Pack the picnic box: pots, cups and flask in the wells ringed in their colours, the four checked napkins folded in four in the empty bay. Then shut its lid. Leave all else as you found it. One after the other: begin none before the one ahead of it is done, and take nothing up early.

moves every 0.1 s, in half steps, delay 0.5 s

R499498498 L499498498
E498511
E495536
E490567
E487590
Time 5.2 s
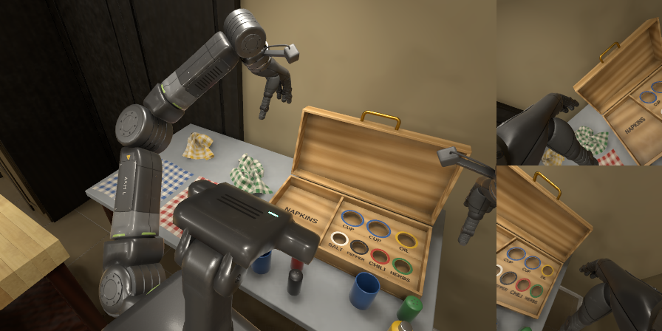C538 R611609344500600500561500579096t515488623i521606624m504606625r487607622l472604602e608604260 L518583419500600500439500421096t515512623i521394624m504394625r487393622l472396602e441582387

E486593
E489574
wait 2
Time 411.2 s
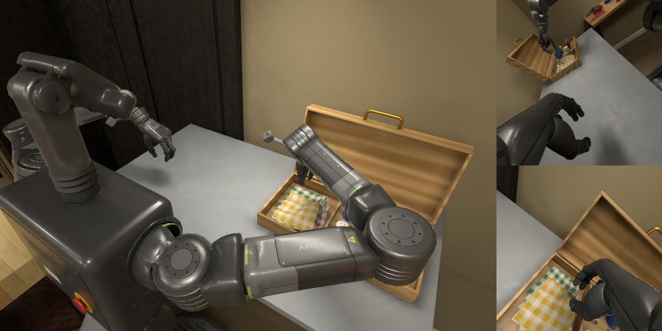C538 R543640413500600500553500585023t515528624i524566625m506566625r490540566l479539560e559594318 L420649455500600500406500534039t515480624i524426626m506426625r490460566l479461560e330613434

R508516494t500495500i500505500m500505500
R514528489500502500500i500504500
R519536484
R523546480502504499500e502516477
R525552479e502516472
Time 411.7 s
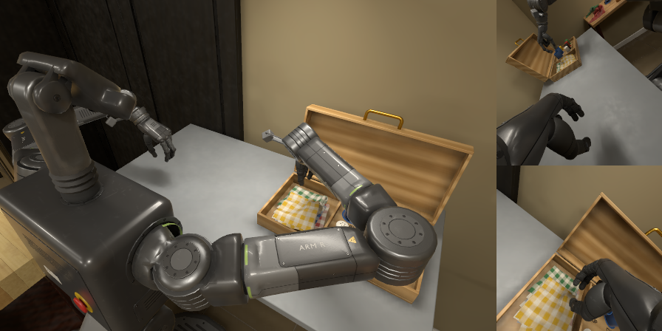C538 R542640412500600500553500585023t515528624i524566625m506566625r490540566l479539560e559594318 L420649455500600500406500534039t515480624i524426626m506426625r490460566l479461560e330613434

R523554482501502502500e501518479
R518556487501502502500
R511556490500502500500
R505552493
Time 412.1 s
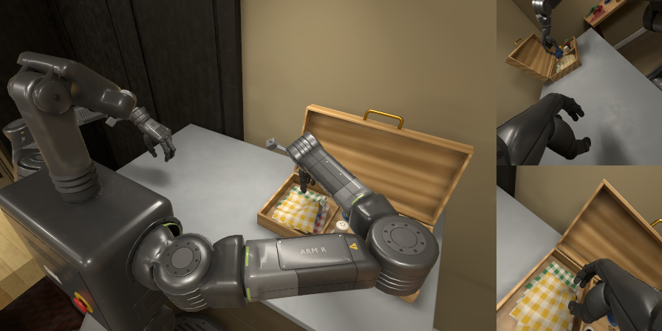C538 R546647410500600500554500584032t515523624i524570625m506571625r490540566l479539560e559596315 L420649455500600500406500534039t515480624i524426626m506426625r490460566l479461560e330613434

R501538497
R502526499
R500518500
R499516498
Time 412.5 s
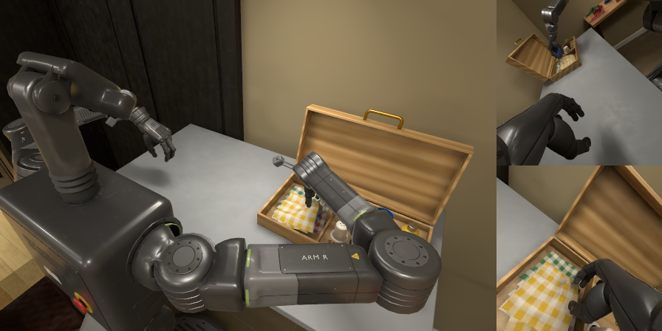C538 R550658407500600500556500583032t515523624i524570625m506571625r490540566l479539560e559600311 L420649455500600500406500534039t515480624i524426626m506426625r490460566l479461560e330613434

R499514498
R499512498
R499512498
R499512498
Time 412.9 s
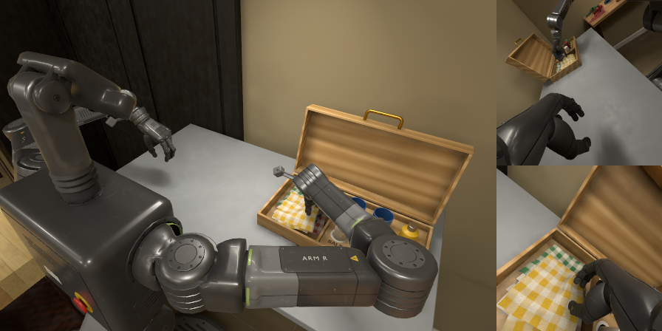C538 R551666407500600500556500583032t515523624i524570625m506571625r490540566l479539560e560603311 L420649455500600500406500534039t515480624i524426626m506426625r490460566l479461560e330613434

hold
hold
hold
R502492499
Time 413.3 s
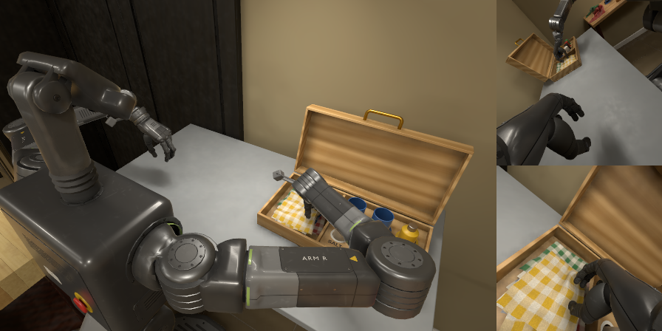C538 R550669407500600500556500583032t515523624i524570625m506571625r490540566l479539560e560605311 L420649455500600500406500534039t515480624i524426626m506426625r490460566l479461560e330613434

R502484499
R500476500
R499470498
R499460498e500480496
R499450498
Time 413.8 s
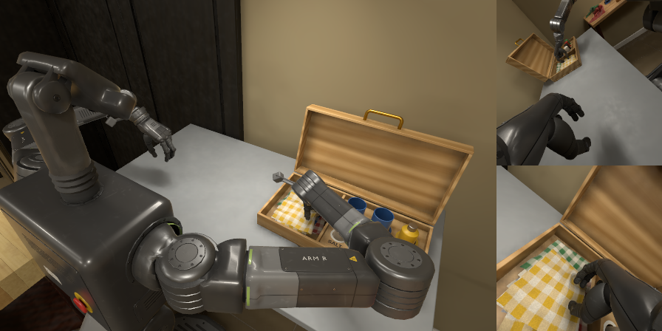C538 R550671407500600500556500583032t515523624i524570625m506571625r490540566l479539560e560605312 L420649455500600500406500534039t515480624i524426626m506426625r490460566l479461560e330613434

R499440498
R496436495
R492434493
R488436490
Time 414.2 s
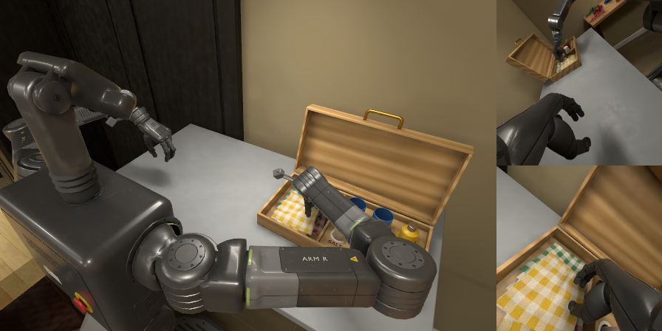C538 R551667407500600500556500583032t515523624i524570625m506571625r490540566l479539560e560604311 L420649455500600500406500534039t515480624i524426626m506426625r490460566l479461560e330613434

R488440488
R490450489
R492462493
R495474494
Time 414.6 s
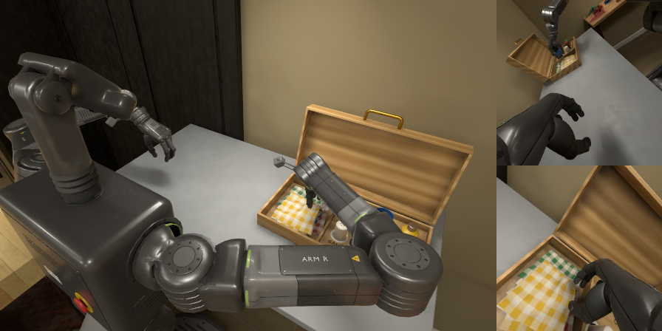C538 R550655406500600500556500583032t515523624i524570625m506571625r490540566l479539560e559600310 L420649455500600500406500534039t515480624i524426626m506426625r490460566l479461560e330613434

R498486496
R499494498
hold
hold
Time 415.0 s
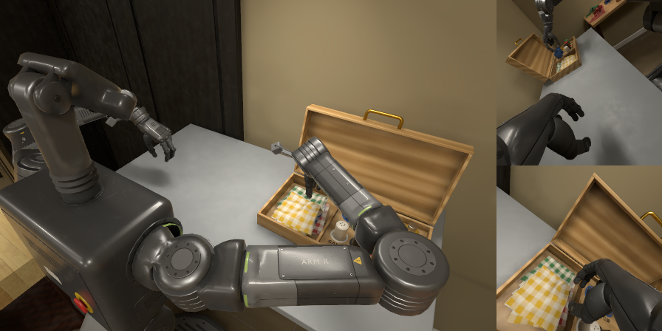C538 R548643404500600500556500583032t515523624i524570625m506571625r490540566l479539560e559596308 L420649455500600500406500534039t515480624i524426626m506426625r490460566l479461560e330613434

hold
hold
hold
R500500500
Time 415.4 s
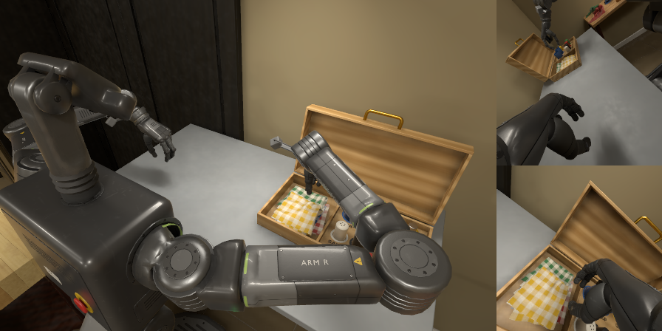C538 R547640404500600500556500583032t515523624i524570625m506571625r490540566l479539560e559595308 L420649455500600500406500534039t515480624i524426626m506426625r490460566l479461560e330613434

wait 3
R499494498 L499494498
R499482498e500502500 L499482498e502496499
R499466498e500502500 L499466498e505488497
R501452497e498494501 L501452497e507478496
R501444497e497486504 L499444498e508474498
R499444498e496484506 L500444500e509474500
R499454498e497480504 L500452500e506472499
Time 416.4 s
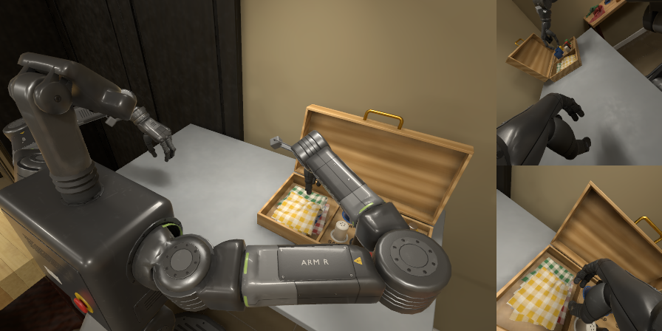C538 R547639404500600500556500583032t515523624i524570625m506571625r490540566l479539560e559595308 L420648455500600500406500534039t515480624i524426626m506426625r490460566l479461560e330613434

R500458500e497478504 L500458500e506472499
R500462500e497480504 L500462500e505474497
R500458500e495480504 L500458500e506472499
R499460498e497480504 L501458497e506472499
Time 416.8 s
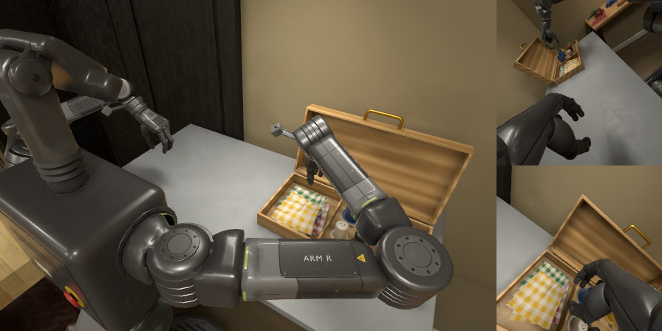C538 R547629404500600500556500583032t515523624i524570625m506571625r490540566l479539560e559594308 L420638455500600500406500534039t515480624i524426626m506426625r490460566l479461560e331609433

R499464498e495486504 L501464497e506476499
R499468498e496490506 L499468498e505480497
R500476500e496496506 L499476498e505484497
Re495508504 Le505498497
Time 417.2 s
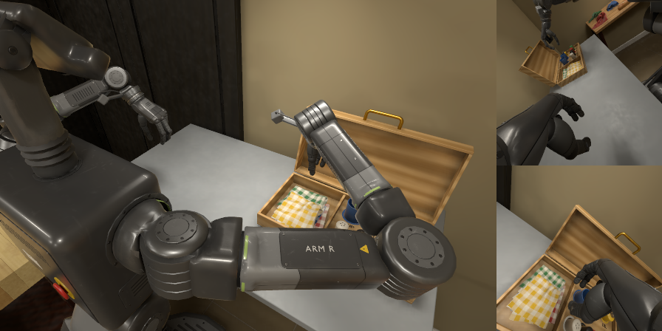C538 R547620404500600500556500583032t515523624i524570625m506571625r490540566l479539560e558590309 L420629455500600500406500534039t515480624i524426626m506426625r490460566l479461560e333603433

hold
R499498498
L499496498
hold
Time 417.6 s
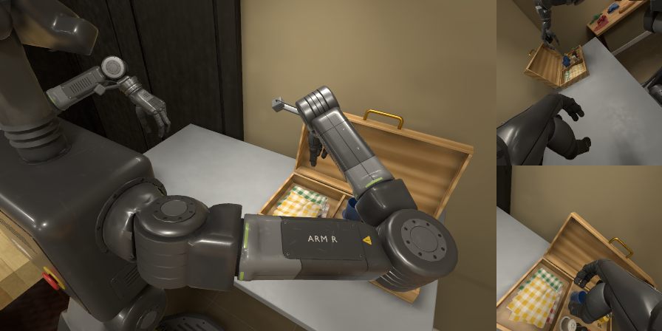C538 R547613404500600500556500583032t515523624i524570625m506571625r490540566l479539560e557587310 L420622455500600500406500534039t515480624i524426626m506426625r490460566l479461560e334598433

Rt500501500i500499500
R504494500502500499500t500502500
R512488503504500498500t500506499i500497499m500498499r500500499l500500499
R525478506506500495500t500501500i500499500m500498500r500500501l500499500
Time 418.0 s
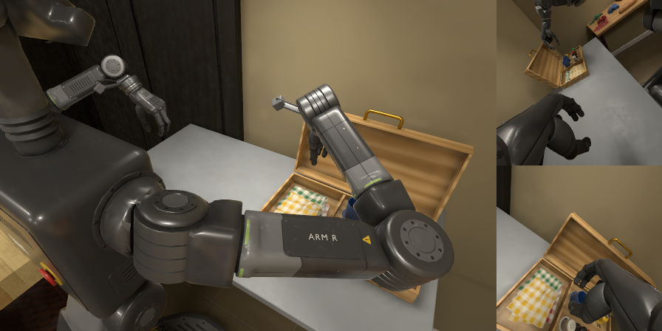C538 R547613404500600500556500583032t515523624i524570625m506571625r490540566l479539560e557588311 L420621455500600500406500534039t515480624i524426626m506426625r490460566l479461560e335598432

R537470511508500494500t500502500i500498500m500499500r499500500l501500500
R550460516512500492500t500498501i500501501m500501501r500500501l500500501
R563452520515500490500t500501500i500499500m500500501
R571444523517500489500t500499500i500501500m500499500
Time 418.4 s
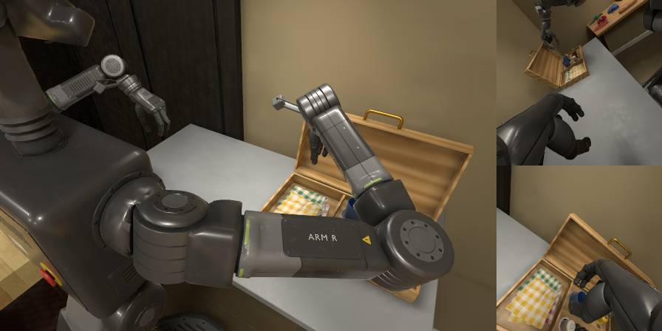C538 R548612404500600501556499583030t515525624i524569625m506571625r490540566l479539560e557588311 L420621455500600500406500534039t515480624i524426626m506426625r490460566l479461560e335598432

R577442525519500489500
R577440525520500486500m500499500
R575442526518500487500
R574446528518500487500
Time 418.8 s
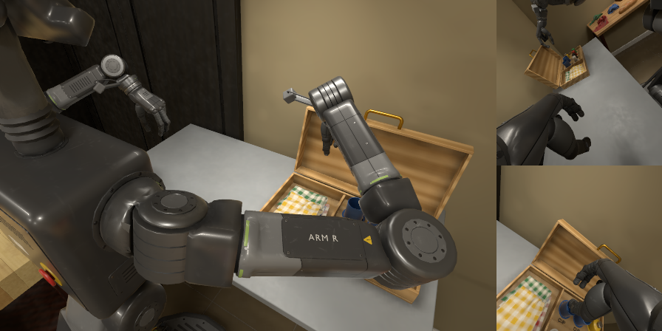C538 R557606408505600507555491583028t515526624i524568626m506570625r490540566l479539560e557586311 L420621455500600500406500534039t515480624i524426626m506426625r490460566l479461560e335598432

R577452534518500487500
R575468544517500489500
R568488553514500491500
R556506555510500493500
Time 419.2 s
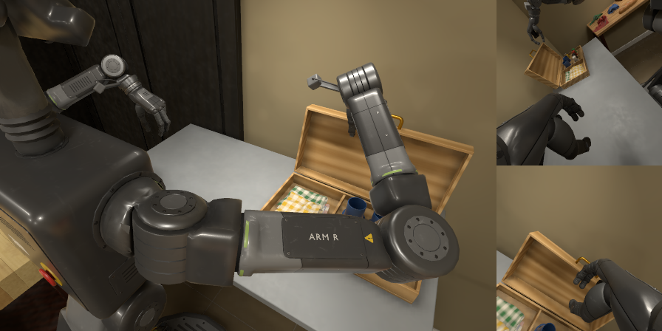C538 R573594414513597520554476581028t515526624i524569625m506568625r490540566l478539560e557585311 L420621455500600500406500534039t515480624i524426626m506426625r490460566l479461560e335598432

R543512548506500495500
R528512535
R518508523504502498500e496498524
R508502512e498496510
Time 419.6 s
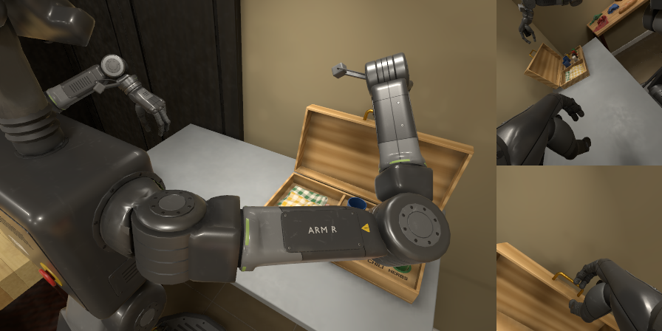C538 R589586423520593531551463577028t515525624i524569625m506568625r490540566l478539560e557584317 L420621455500600500406500534039t515480624i524426626m506426625r490460566l479461560e335598432

hold
R499498498
hold
hold
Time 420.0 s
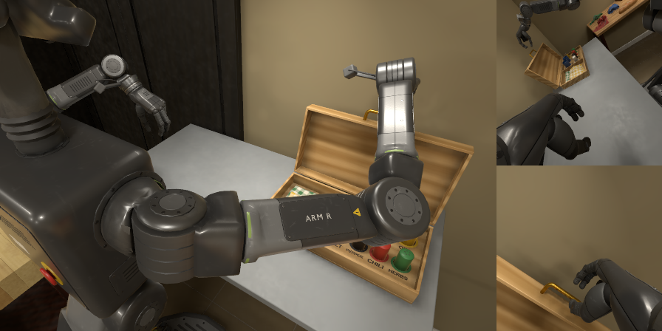C538 R598588432523591534550459576028t515525624i524569625m506568625r490540566l478539560e555585326 L420621455500600500406500534039t515480624i524426626m506426625r490460566l479461560e334598432

R500506500
R502514504
R502522508
R503528510
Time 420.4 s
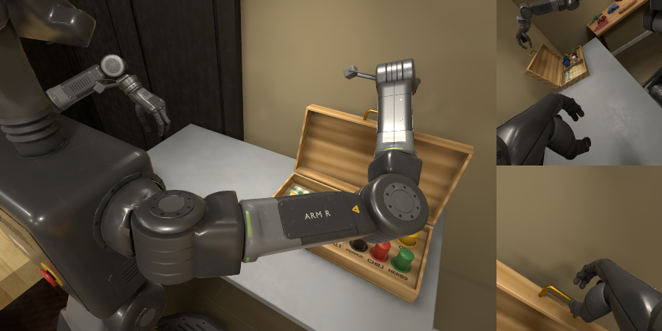C538 R599589433523591535551458575028t515525624i524569625m506568625r490540566l478539560e555584328 L420621455500600500406500534039t515480624i524426626m506426625r490460566l479461560e334598432

R504530509
R506530508
R504522507
R503514505
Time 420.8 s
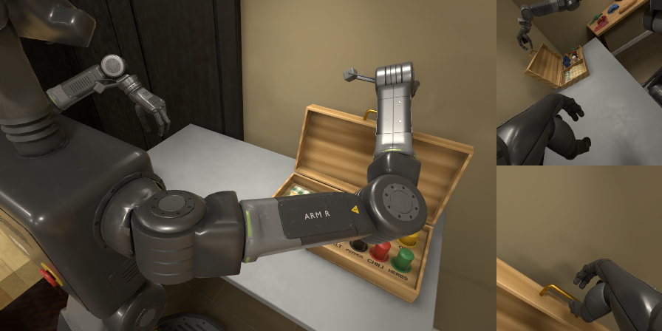C538 R599591434523591535551458575028t515525624i524569625m506568625r490540566l478539560e555585328 L420621455500600500406500534039t515480624i524426626m506426625r490460566l479461560e335598432

R504508503
R503508501
hold
hold
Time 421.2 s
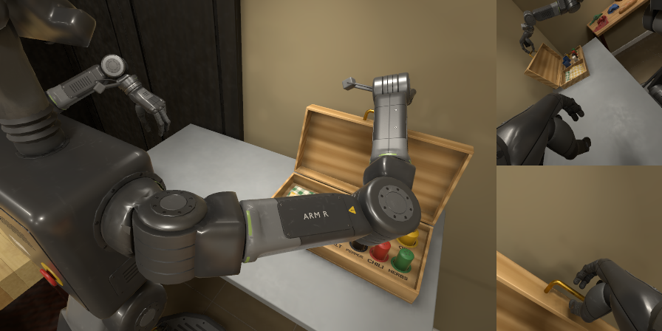C538 R601598437523591535551458576028t515525624i524569625m506568625r490540566l478539560e554587329 L420621455500600500406500534039t515480624i524426626m506426625r490460566l479461560e335598432

hold
hold
hold
R496496497
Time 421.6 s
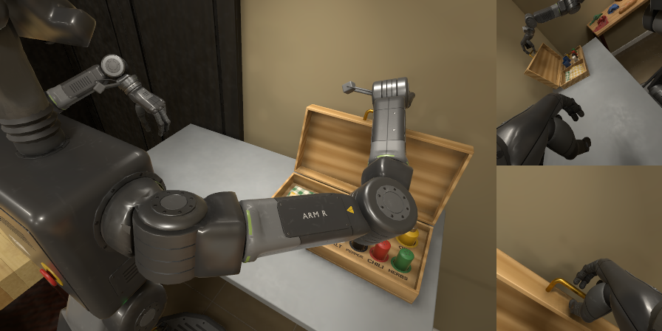C538 R601600438523591535551458575028t515525624i524569625m506568625r490540566l478539560e554588331 L420621455500600500406500534039t515480624i524426626m506426625r490460566l479461560e335598432

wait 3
Rt500504500i500495500m500495500
hold
Rt500504500i500495500m500495500
Rt500504500i500495500m500495500
Ri500495500m500495500
Rt500503500i500494500m500494500
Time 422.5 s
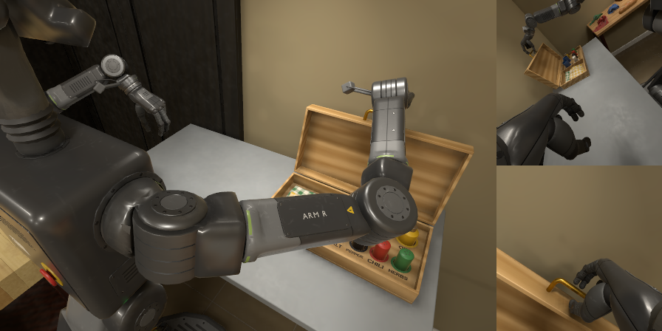C538 R601600438523591535551458575028t515525624i524569625m506568625r490540566l478539560e554589330 L420621455500600500406500534039t515480624i524426626m506426625r490460566l479461560e334598432

Rt500504500i500494500m500494500
Ri500494500m500494500
Rt500504501i500494500m500494500
Rt500504500i500495499
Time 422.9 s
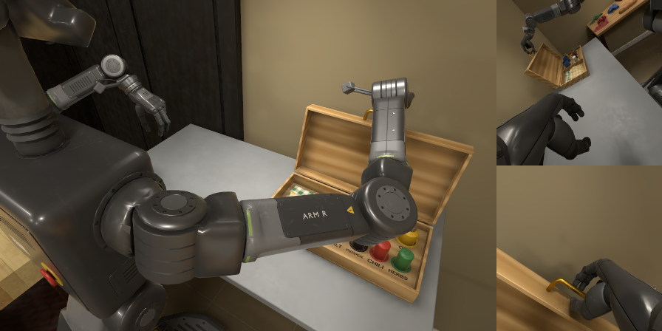C538 R601600438523591535551458575017t515530624i524563626m506562626r490540566l478539560e554589330 L420621455500600500406500534039t515480624i524426626m506426625r490460566l479461560e335598432

Rt500505500i500497500
Rt500506499i499499499
Rt500508498i498495498m500496498r500500499l501500499
Rt501514495i497491496m499493496r500500497l501500497
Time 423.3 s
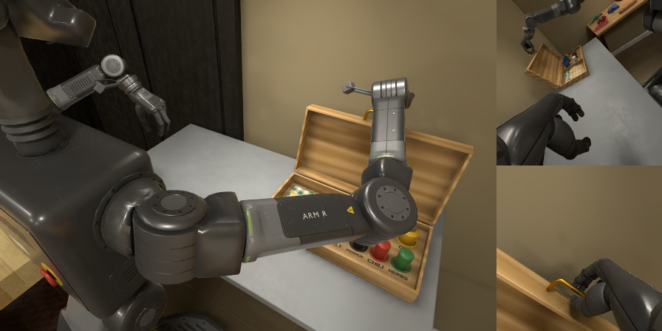C538 R601600438523591535551458575006t515534624i524556626m506555626r490540566l478539560e554589330 L420621455500600500406500534039t515480624i524426626m506426625r490460566l479461560e335598432

Rt502519491i497488495m499490494
Rt502519492r500500497l501500497
Rr500500497l501500497
R498492496m499493496r500500497
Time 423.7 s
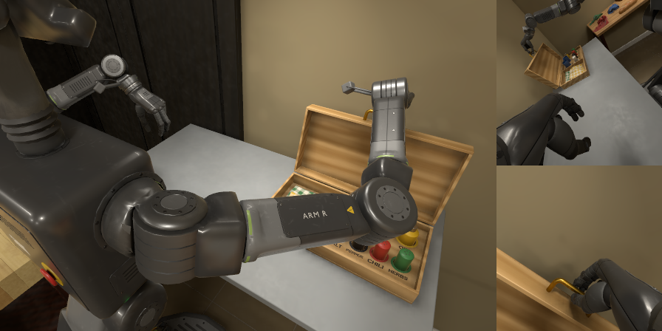C538 R601600438523591535551458575000t515538625i524553626m506551626r490540566l478539560e554589331 L420621455500600500406500534039t515480624i524426626m506426625r490460566l479461560e335598432

Rr500500497l500500498
Rr500500497l500500498
hold
Rm499493497r500501498l500501498
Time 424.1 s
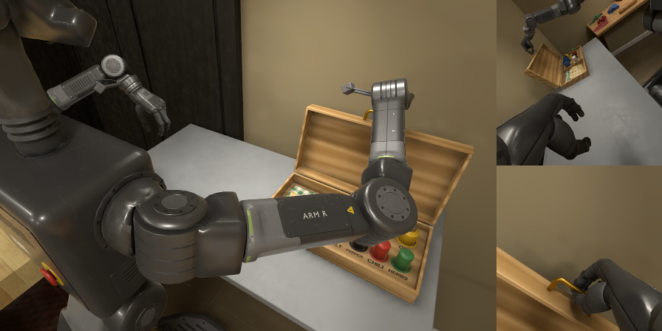C538 R601601438523591535551458575000t515540623i524551625m506548624r490540563l479539557e554589330 L420621455500600500406500534039t515480624i524426626m506426625r490460566l479461560e334598432

hold
hold
Rt501518493r499501499l500501499
R498490496
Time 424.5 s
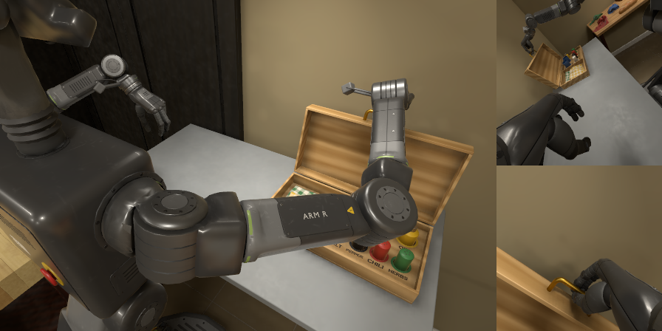C538 R601600438523591535551458575000t516540624i524551625m506548624r491540559l479539553e554589330 L420621455500600500406500534039t515480624i524426626m506426625r490460566l479461560e334598432

hold
R498488496r500501499l500501499
hold
R498490496
R498490496
hold
R494490492
R491488486
R484486477
R479486470501500497500
R474486461
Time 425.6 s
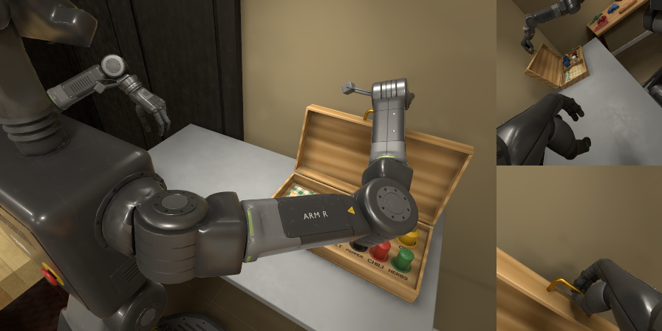C538 R601600437523591535551458575000t515539624i523550625m505548625r490542556l478542551e554589330 L420621455500600500406500534039t515480624i524426626m506426625r490460566l479461560e334598432

R469486455502500499500
R467482450502500499500
R465486446502500499500
R463488447502500499500e503494438
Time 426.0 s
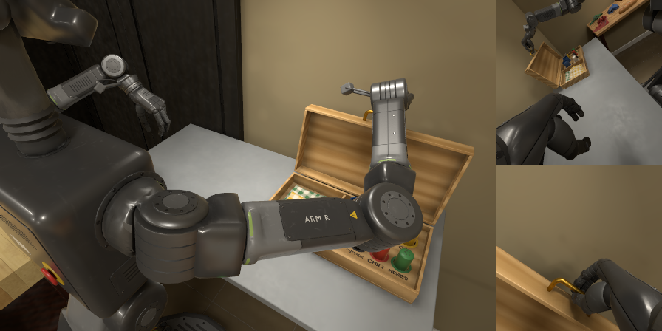C538 R599599435524591535551458575000t515539624i523550625m505548625r490542556l478542551e555589327 L420621455500600500406500534039t515480624i524426626m506426625r490460566l479461560e334598432

R463490447504500498500t500520492i498492497m500495497r500501499e502494439
R466494448504500498500e500492440
R466496448504500498500
R465498446
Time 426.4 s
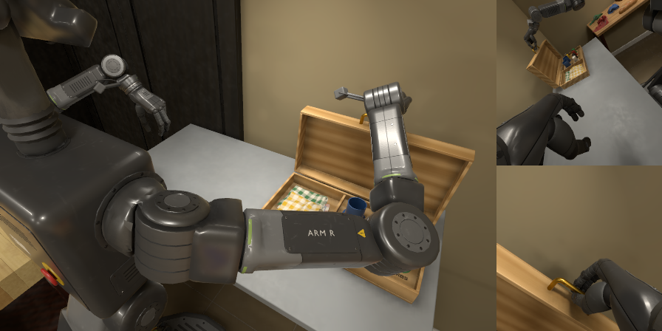C538 R593598426525590536550456575000t515539624i523550625m505548625r490542556l478542551e556590317 L420621455500600500406500534039t515480624i524426626m506426625r490460566l479461560e334598432

R466500448504500498500
R466502448504500498500
R466504448503500496500
R464508449503500496500
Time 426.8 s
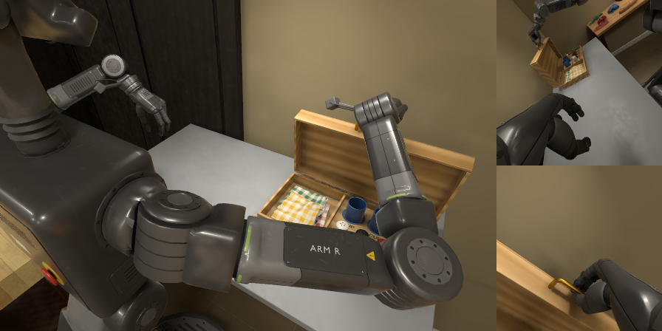C538 R587598416526588539549453573000t515539624i524550625m506548625r490543556l478542551e556589304 L421621455500600500406500534039t515480624i524426626m506426625r490460566l479461560e334598432

R464512449505500497500
R465516450504500498500m499493496
R466520454504498498500
R471520463504498498500
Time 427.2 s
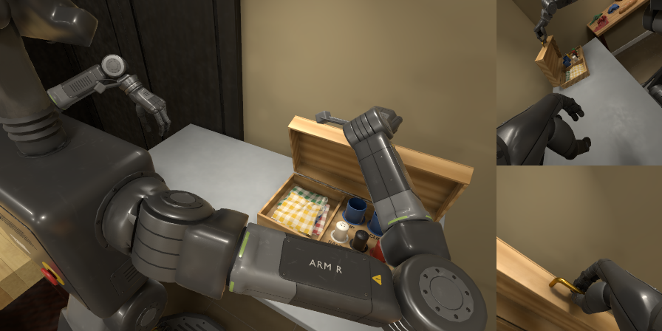C538 R580600406528587541549450572000t515539624i524550625m506548624r490543556l478542551e555588292 L421621455500600500406500534039t515480624i524426626m506426625r490460566l479461560e334598432

R476518469
R482512477502500499500t500517493
R486508485
R491502491
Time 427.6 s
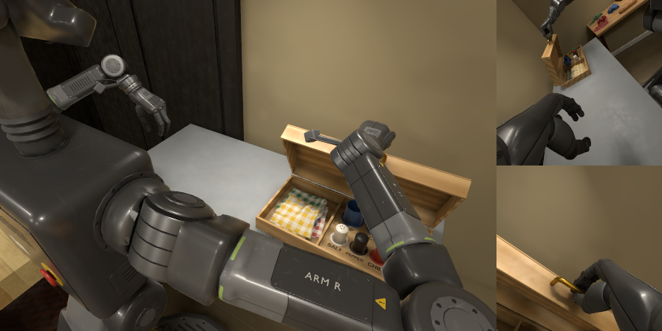C538 R574604396530584544548446570000t515540624i524550625m505547624r490543556l478542551e552583280 L420621455500600500406500534039t515480624i524426626m506426625r490460566l479461560e334598432

hold
hold
R496498497499500498500
hold
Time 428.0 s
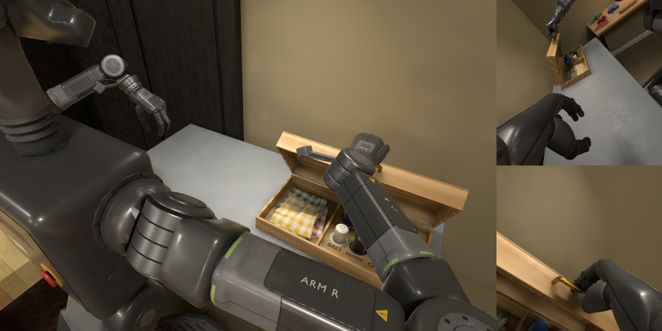C538 R570608391531583547547444568000t515541624i524550625m505547624r490543556l478542551e549579273 L420621455500600500406500534039t515480624i524426626m506426625r490460566l479461560e335598432

Ri497491497
R497496499t501517493
R496496497
R495498494i498490496
R490502485500498500500
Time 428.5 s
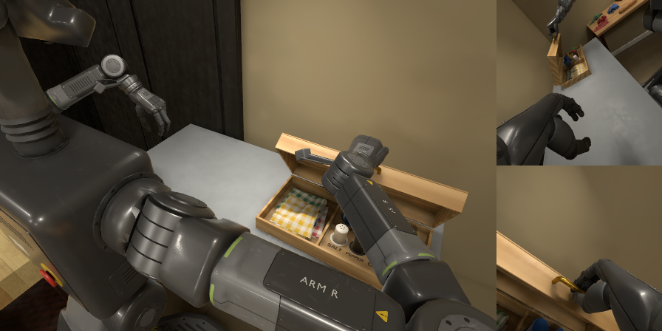C538 R569608390531583546546444569000t514541623i524550625m505547624r490543556l478542551e548578272 L420621455500600500406500534039t515480624i524426626m506426625r490460566l479461560e335598432

R486504476502498499500
R482508469504498498500
R478514464505498496500
R476522460505500496500
